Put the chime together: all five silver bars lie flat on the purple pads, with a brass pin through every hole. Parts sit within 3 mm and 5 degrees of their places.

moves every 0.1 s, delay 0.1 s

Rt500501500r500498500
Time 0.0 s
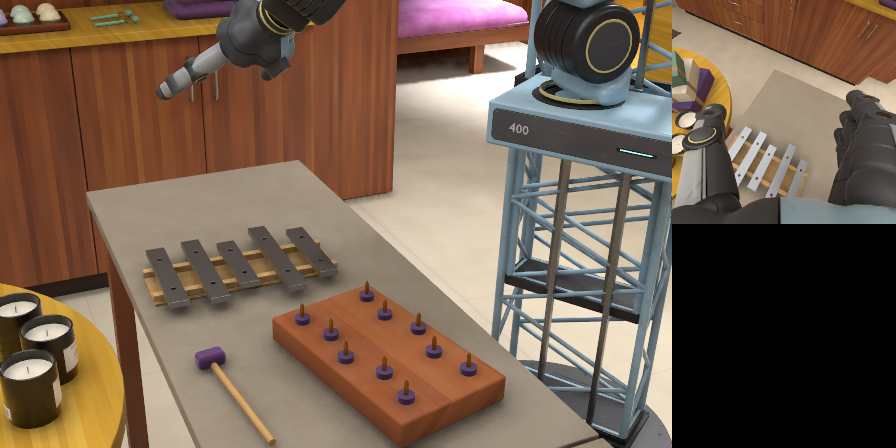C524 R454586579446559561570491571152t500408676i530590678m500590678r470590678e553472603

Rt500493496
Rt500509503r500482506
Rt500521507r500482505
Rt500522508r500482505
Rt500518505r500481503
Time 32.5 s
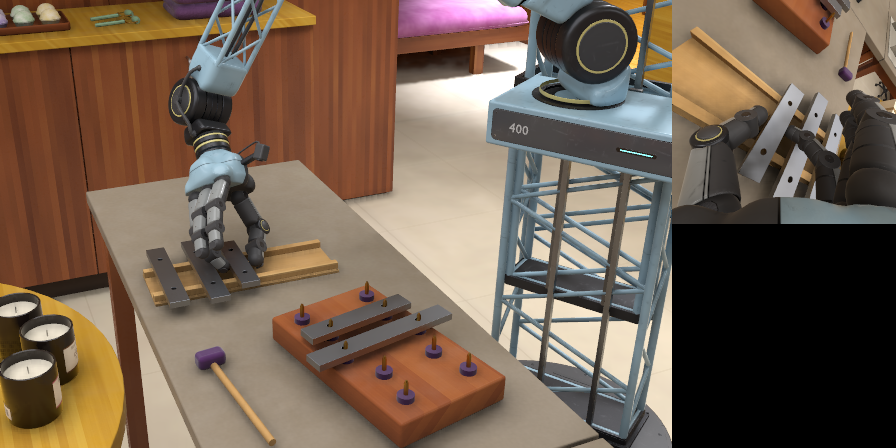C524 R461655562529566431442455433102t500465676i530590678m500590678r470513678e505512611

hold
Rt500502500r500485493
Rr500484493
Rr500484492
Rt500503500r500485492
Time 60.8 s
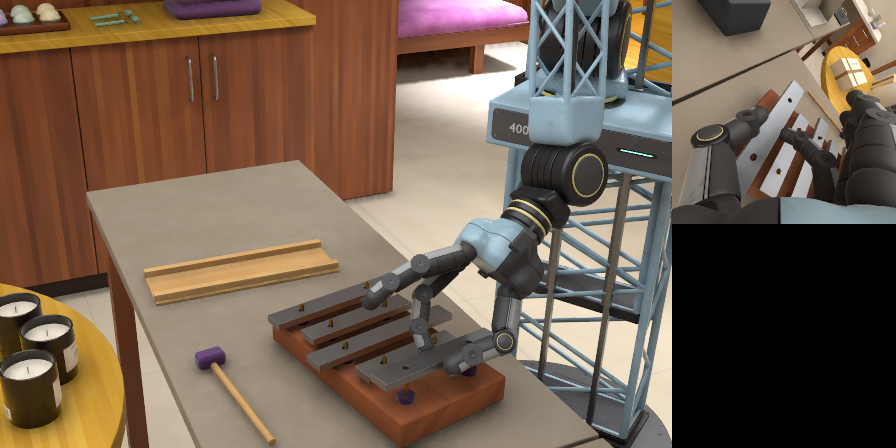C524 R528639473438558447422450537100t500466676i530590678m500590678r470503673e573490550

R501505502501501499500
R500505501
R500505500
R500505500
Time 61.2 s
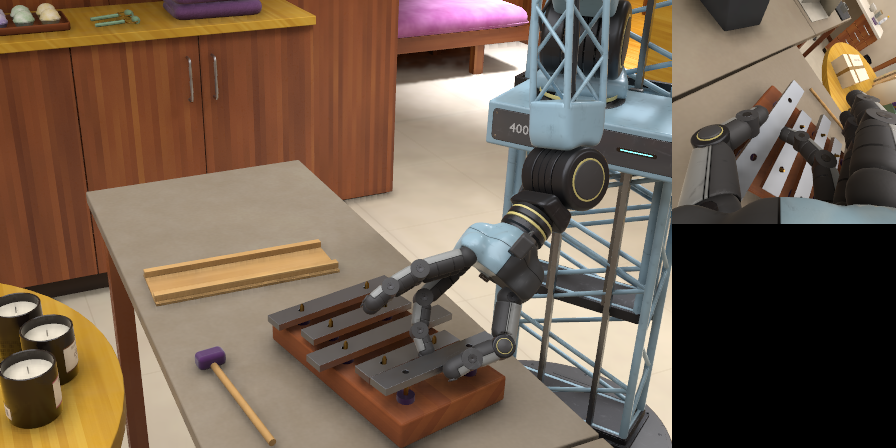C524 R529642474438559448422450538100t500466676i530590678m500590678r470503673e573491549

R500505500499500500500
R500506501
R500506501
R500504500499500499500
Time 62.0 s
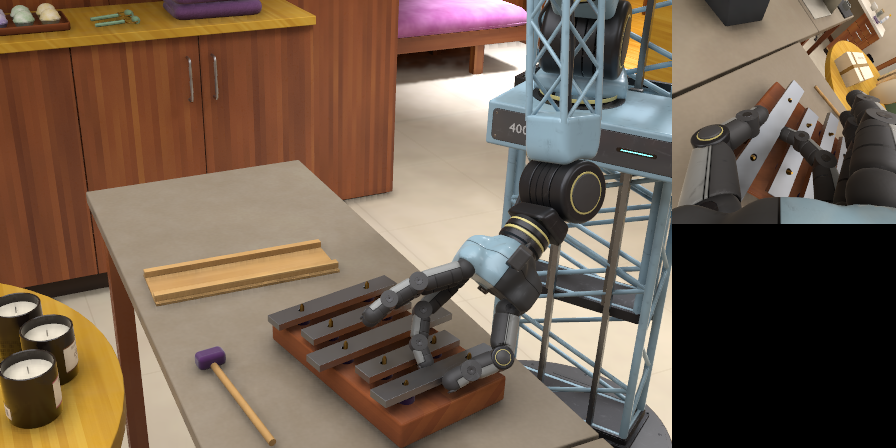C524 R529646474438558447421452538100t500466676i530590678m500590678r470503673e570494546

hold
R500500501
hold
Rt500498500r500504503
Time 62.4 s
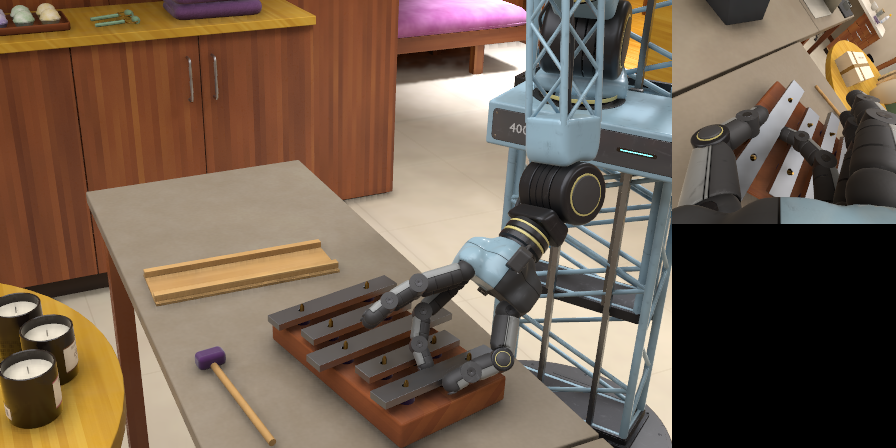C524 R529646474438558447421452538100t500466676i530590678m500590678r470503673e570495546

Rr500514506
Rt500497500r500516506
Rr500517505
Rt500500499r500515505
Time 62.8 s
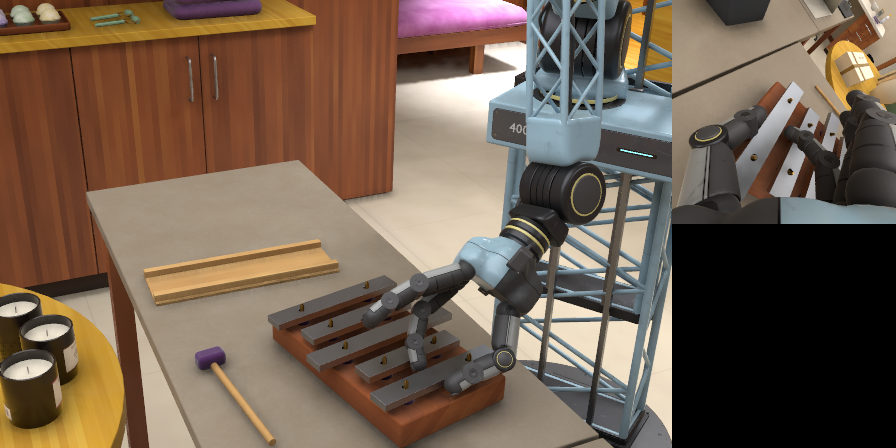C524 R529646474438558447421452538103t500464676i530590678m500590678r470513678e570495546

Rt500501500r500510504
R498501501r500505502
Rt500501500r500498500
Rt500501500r500493498
Rr500489496
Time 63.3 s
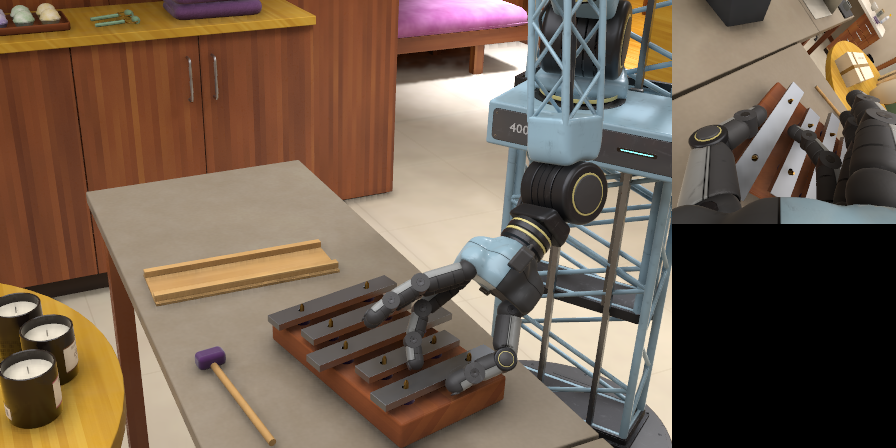C524 R529646474438558447421452538102t500465676i530590678m500590678r470517680e570495546

Rr500487494
Rt500501500r500490495
Rt500503500r500499499
Rt500489501i500486503m500486503r500520504
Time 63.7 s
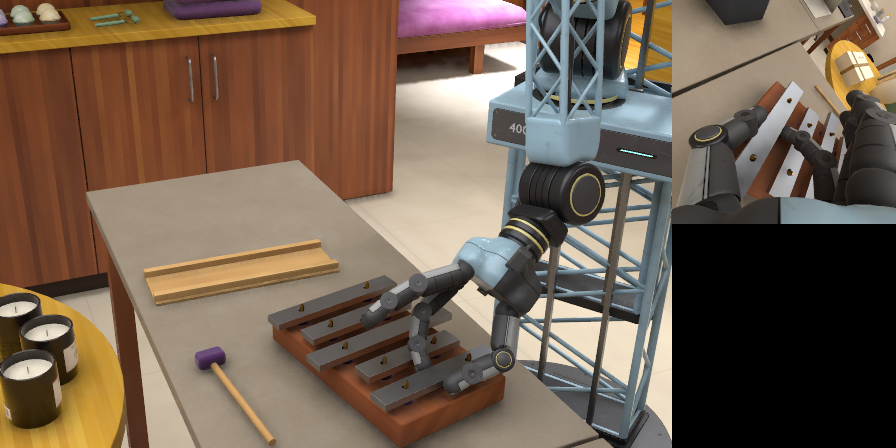C524 R529646474438558447421452538102t500464676i530590678m500590678r470505675e570495546

R500492500t500475499i500463500m500463500r500557501
R499481500500501500500t500470498i500470499m500470499r500555500
R499470501t500476498i500486497m500486497r500545497
R501461501t500487500i500504499m500504499r500520499
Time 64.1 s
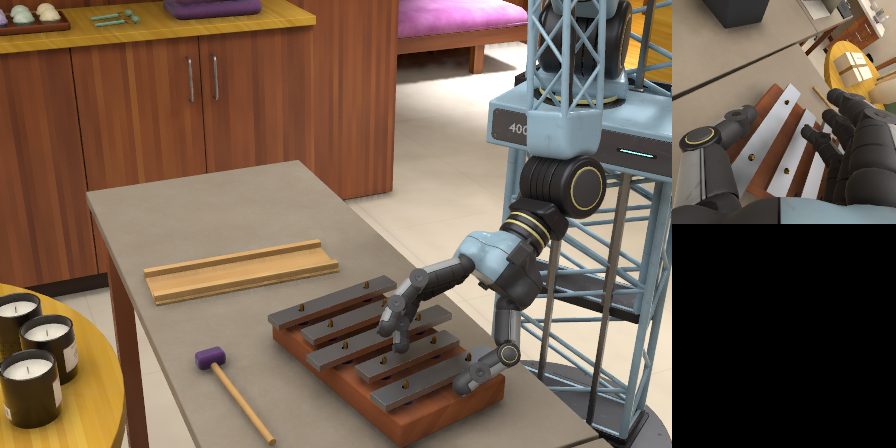C524 R528643474438558447422452539090t500446676i530560680m500560680r470548679e571492548

R504457504t500491501i500509500m500510500
R508456508t500492501i500511500m500511500r500505501
R510460509t500491501i500511500m500511500r500506501
R509465507t500488500i500512500m500511500r500509501
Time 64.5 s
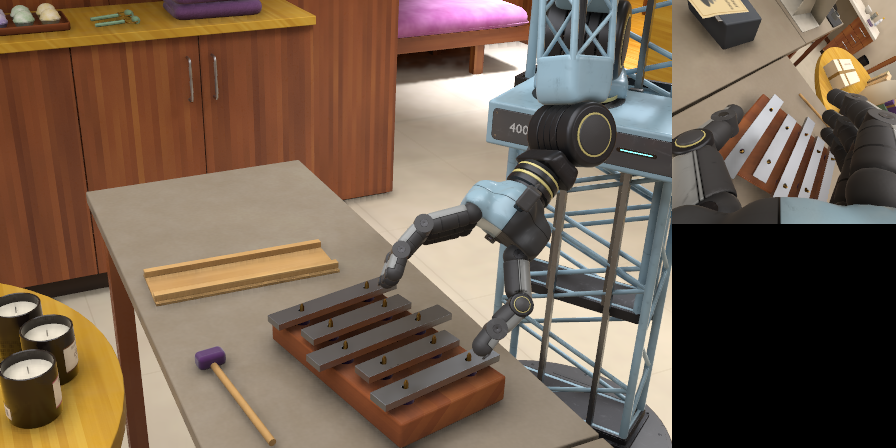C524 R530625476438558447422452539113t500430676i530566679m500567679r470569677e579480562

R506474505t500489500i500511500m500511500r500510501
R503483503t500487499i500511499m500511499r500510500
R501491501t500492501i500511500m500511500r500510500
Rt500494501i500510500m500510500r500508500
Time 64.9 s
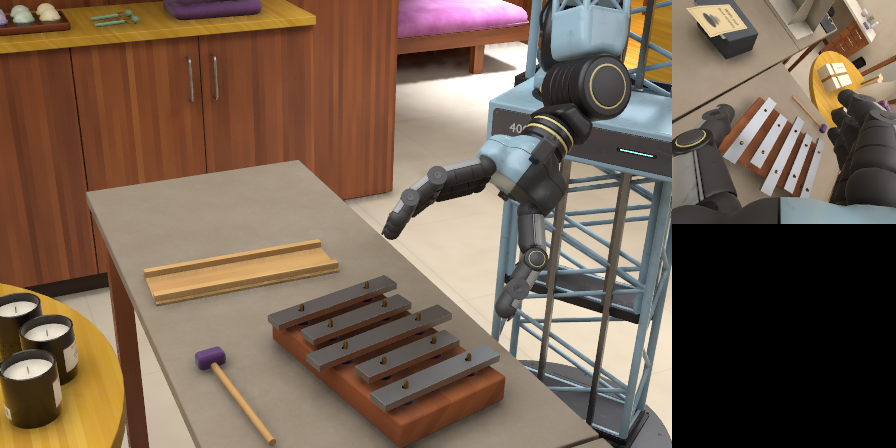C524 R533613478438558447422452539140t500417676i530581679m500581679r470582678e585472572

Ri500506500m500506500r500506500
R500500500t500495499r500502500
hold
hold
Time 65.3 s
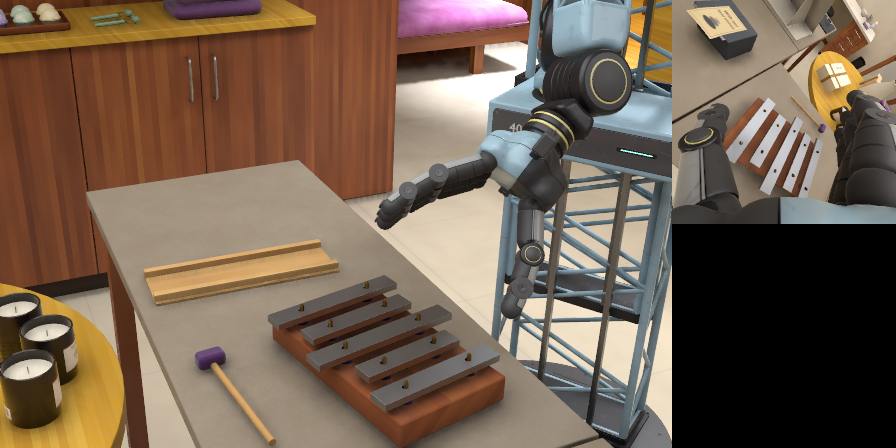C524 R533612478438558448422452539152t500411677i530591678m500591678r470591678e586472573

hold
hold
hold
hold
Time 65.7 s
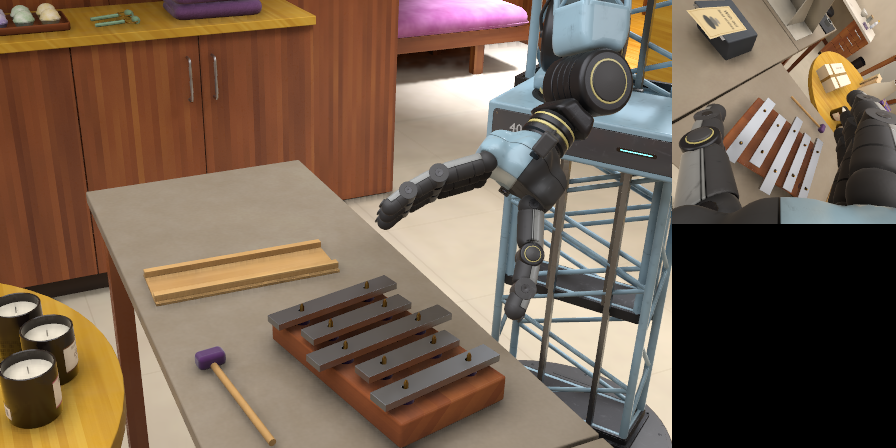C524 R533612478438558448422452539152t500407675i530591678m500591678r470590678e586472573

hold
hold
hold
hold
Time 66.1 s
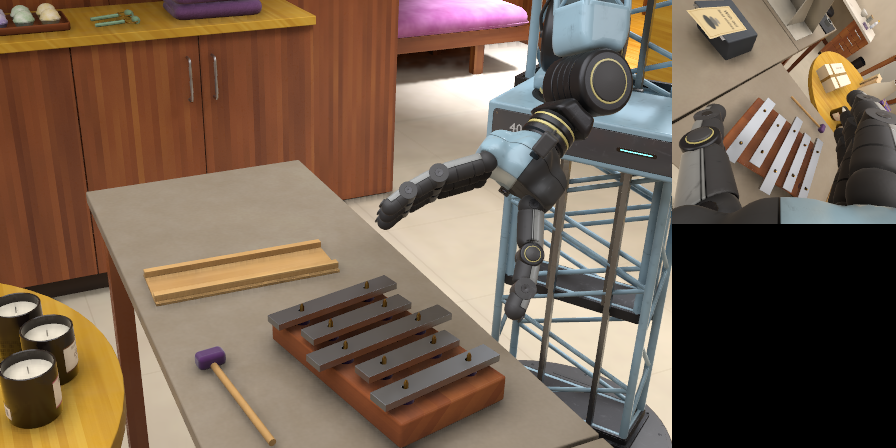C524 R533612478438558448422452539152t500407675i530591678m500591678r470590678e586472573

done
